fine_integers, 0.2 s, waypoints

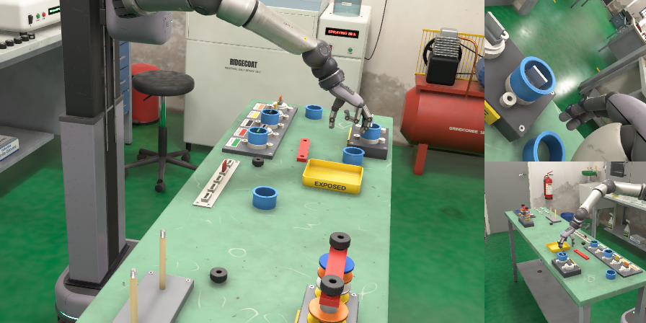R 653 -232 83, 0 0 -100, 100 -8 0, 63, tips 13 1 105, 20 77 105, 6 77 105, -8 34 55. Base. Camera 579 -1645 576, -12 91 -40, 99 16 6
65316,-23245,8250,-23071,-21262,30,6289,1285,134,10488,1990,7689,10541,580,7677,10529,-820,3378,5540,0,0,0

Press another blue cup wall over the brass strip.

67733,-25904,7684,-23128,-21318,-29,6291,1293,143,10490,1984,7684,10529,576,7696,10530,-818,3376,5521,-1,-3,1
